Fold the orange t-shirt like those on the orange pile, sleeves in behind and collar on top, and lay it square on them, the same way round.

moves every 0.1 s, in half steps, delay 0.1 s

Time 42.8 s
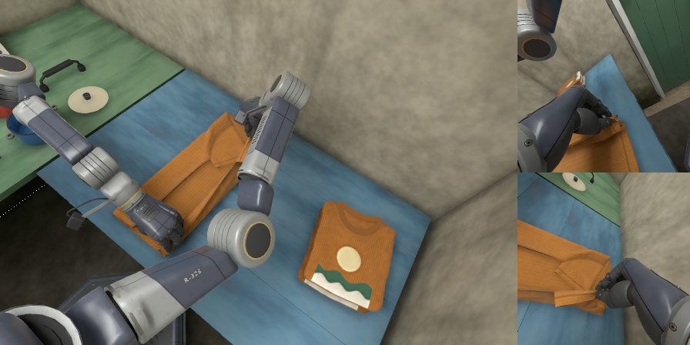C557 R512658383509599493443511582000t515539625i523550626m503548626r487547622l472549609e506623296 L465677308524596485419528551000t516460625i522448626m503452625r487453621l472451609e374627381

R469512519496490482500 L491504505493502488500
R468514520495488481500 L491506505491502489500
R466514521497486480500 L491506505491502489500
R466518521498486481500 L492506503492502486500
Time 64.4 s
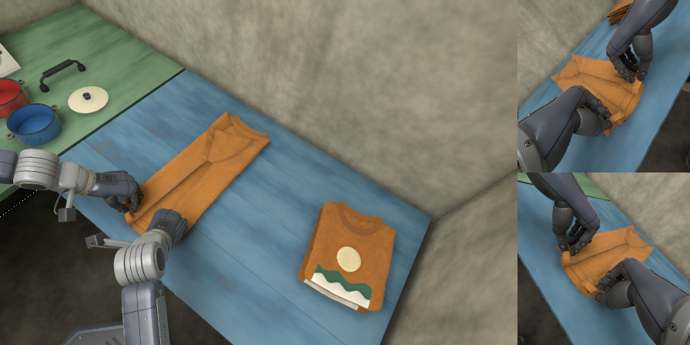C557 R460684317490599505517497598003t516534626i522553626m504552626r487548621l473549610e483656217 L436684335507599492410503457001t516465626i522450625m504448627r487452622l472451609e333614325

Rt502526491i498489495m500494497 Lt502473490i498511496m500506496
Rt504538483i498483492m501491496 Lt504462482i497517492m500509494
Rt504540479i498479490m501489494 Lt504461480i497520490m501510494
Rt504540480m501489494 L498506501i497521490
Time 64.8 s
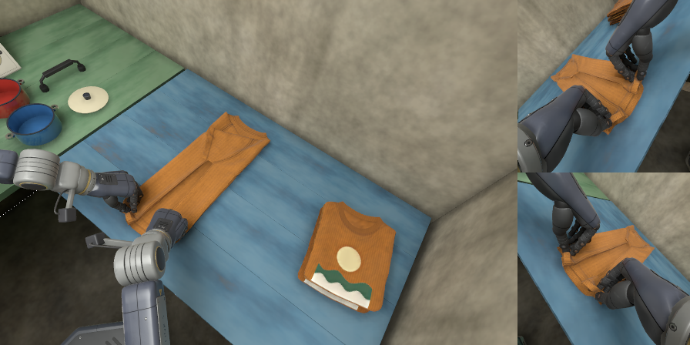C557 R460684317490599505517497598002t516536626i521553626m504552626r487548621l473549610e483656217 L436684335507599492410503457000t516462625i522449626m504450625r487452622l472451609e333614325

hold
hold
hold
R504500499 L500496500e501490504
R504492499 L501488502e501486507
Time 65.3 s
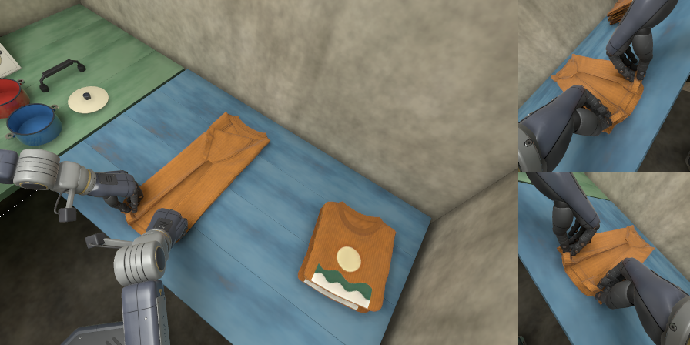C557 R460684317490599505517497599001t516537625i521553626m503552626r487548621l473549610e483656217 L436684335507599492410502456000t516461625i522448626m505450625r488453622l472451609e333614325

R504482502 L502480503e499486506
R501474502 L501474502e499482506
R501470502 L501470502e501478507
R501470502 L501470502e501478507
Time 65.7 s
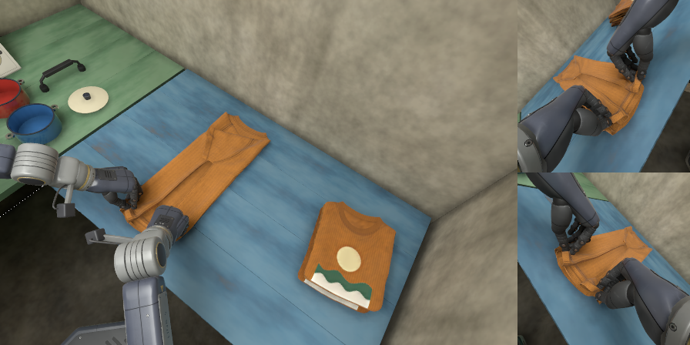C557 R461680318490599504517498598001t515537625i521553626m503552626r487548621l473549610e484655219 L436680335506599491410502456000t516461625i522448626m505450625r488453622l472451609e333611326

R503470500 L501470502e499480506
R503472500 L501472502e499482506
R501476502 L503476500e499482506
R500480500 L503482500
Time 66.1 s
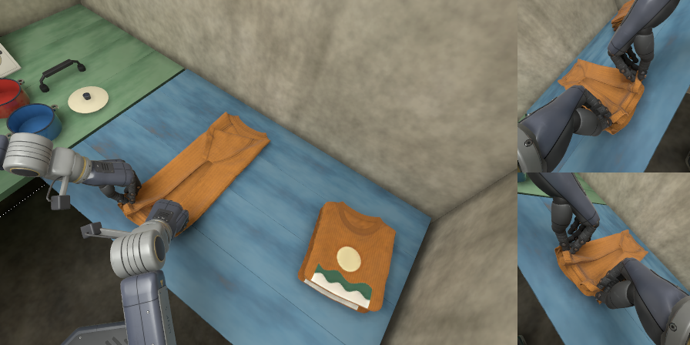C557 R461674318490599504517497598001t515537625i521553626m503552626r487548621l473549610e487653222 L437673336506599492410502456000t516461625i522448626m505450625r488453622l472451609e333606328

L502490499
R499498498
hold
hold
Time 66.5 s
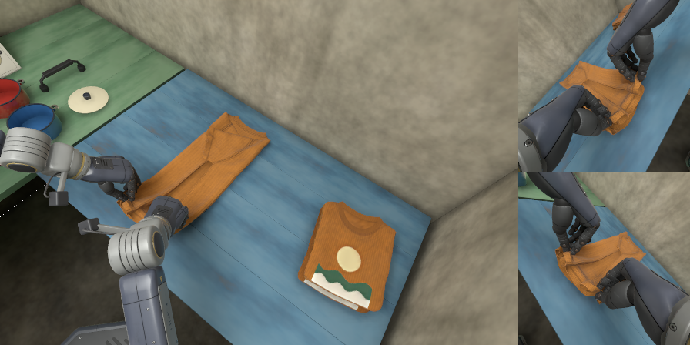C557 R461671319490599504517498598001t515537625i521553626m503552626r487548621l473549610e488652223 L437670336506599492410502456000t516461625i522448626m505450625r488453622l472451609e333604328

hold
R502490499 L500490500
R503478500e514488512 L501478502
R502470503 L502470503
R504468505 L504466505
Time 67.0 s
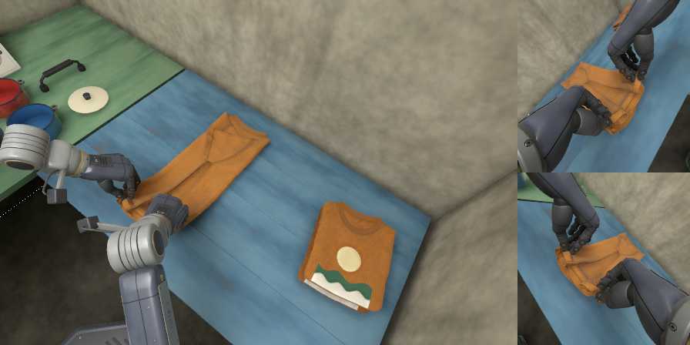C557 R462668319490599504517497598001t515537625i521553626m503552626r487548621l473549610e489651224 L437668337506599492410502456000t516461625i522448626m505450625r488453622l472451609e333603329

R505464506 L505464506
R505460506 L506462508
R507458509 L509460511e506472508
R508460514 L510460513e509472508
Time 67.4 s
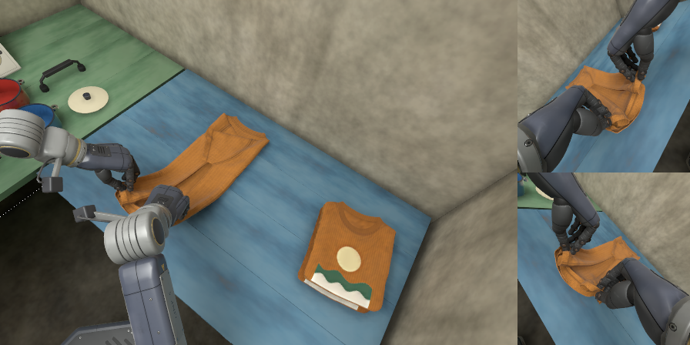C557 R463660321490599504517498598001t515537625i521553626m503552626r487548621l473549610e492647229 L438660339506599492410502456000t516461625i522448626m505450625r488453622l472451609e334598330

R511462514 L511460514e512472509
R512464516 L514462517
R514464517 L515464519
R515466519 L515466519
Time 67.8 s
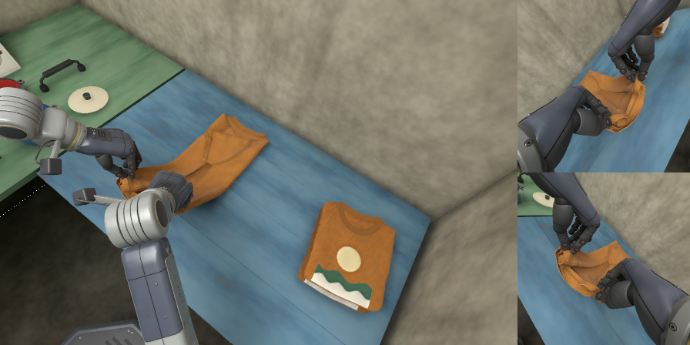C557 R465652324490599504517498598001t515537625i521553626m503552626r487548621l473549610e495642235 L441651342506599492410502456000t516461625i522448626m505450625r488453622l472451609e336592332

R515472519 L514472522
R515474519 L516474521
R514478517 L514478517
R511482514 L510482513
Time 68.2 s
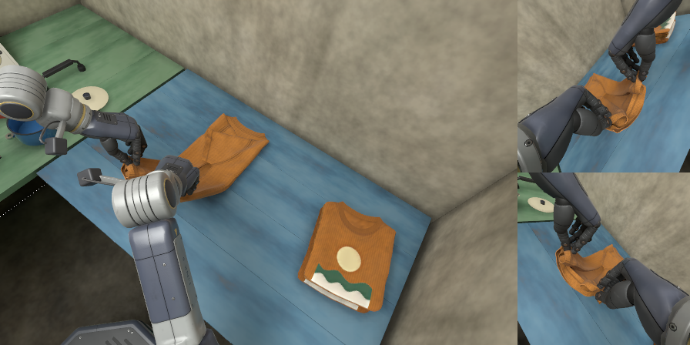C557 R468645329490599504517498598001t515537625i521553626m503552626r487548621l473549610e497636241 L445644347506599491410502456000t516461625i522448626m505450625r488453622l472451609e339590334

L505490506
R503498500 L503498500
Le501496502
hold
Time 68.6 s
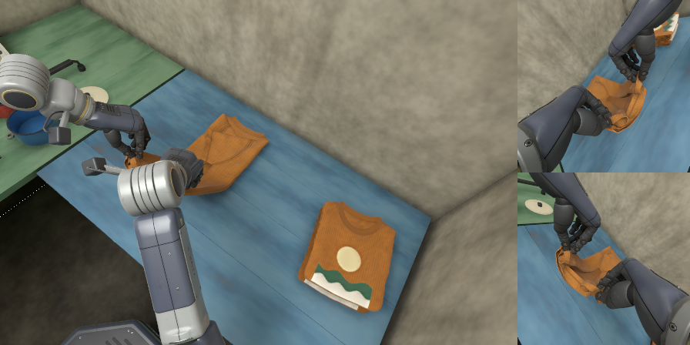C557 R470642331490599504517498598001t515537625i521553626m503552626r487548621l473549610e498634243 L446642349506599491410502456000t516461625i522448626m505450625r488453622l472451609e341589334

hold
hold
R499500498
hold
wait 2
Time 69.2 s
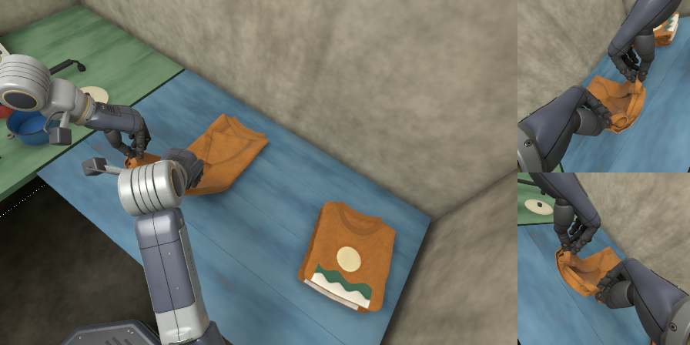C557 R470642331490599504517498598001t515537625i521553626m503552626r487548621l473549610e497634242 L446642349506599492410502456000t516461625i522448626m505450625r488453622l472451609e341588334

hold
B501500500
B507500500
B518500500
B529501500
B538501500
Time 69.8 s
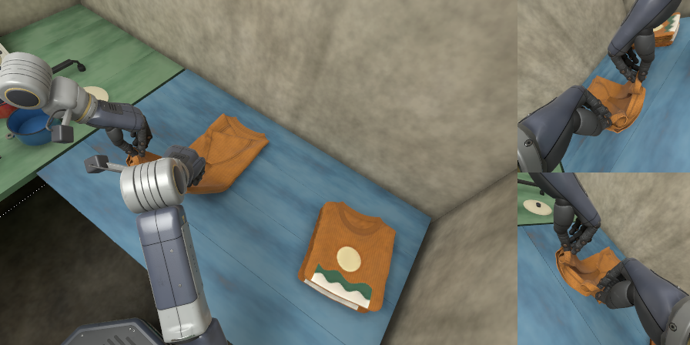C557 R471642333490599505517497598001t515537625i521553626m503552626r487548621l473549610e499634245 L448641351507599492410503456000t516461625i522448626m505450625r488453622l472451609e343588337

B545501500
B549501500
B549502500
B548502500
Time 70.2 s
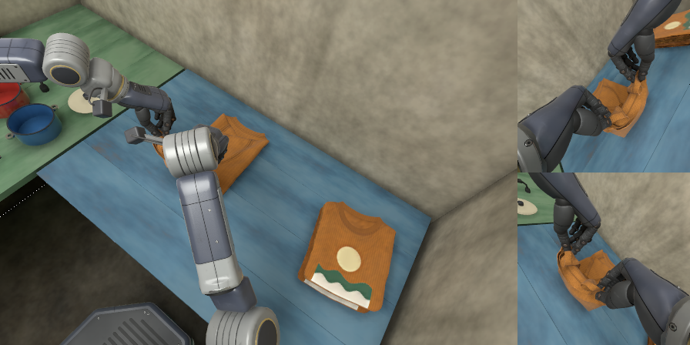C557 R483642349490599504517497598001t515537625i521553626m503552626r487548621l473549610e511634260 L459642367506599492410502456000t516461625i522448626m505450625r488453622l472451609e354588352

B544501500
B537501500
B528501500
B518500500
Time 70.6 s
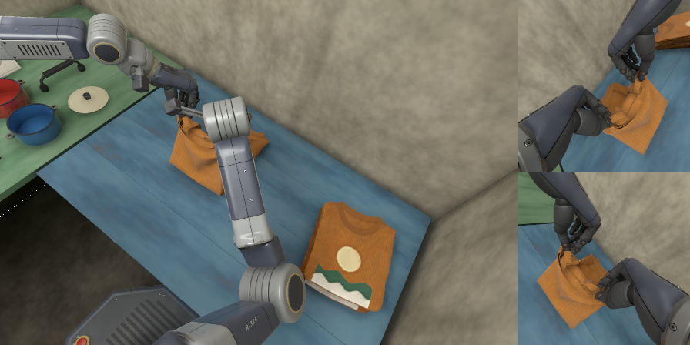C557 R493642364490599504517498598001t515537625i521553626m503552626r487548621l473549610e522634276 L470642382506599491410502456000t516461625i522448626m505450625r488453622l472451609e365588368

hold
hold
hold
hold
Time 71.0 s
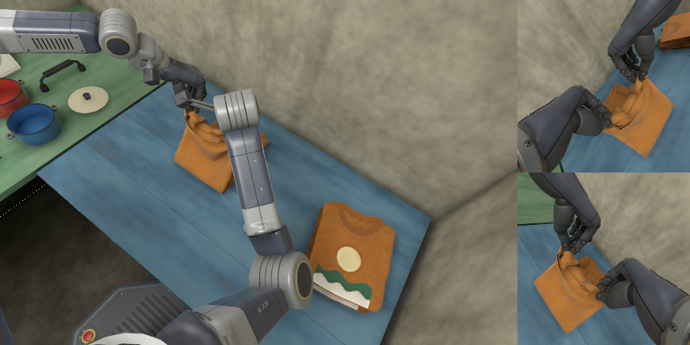C557 R497642369490599504517498598001t515537625i521553626m503552626r487548621l473549610e525634280 L473642387506599491410502456000t516461625i522448626m505450625r488453622l472451609e368588372

hold
hold
hold
hold
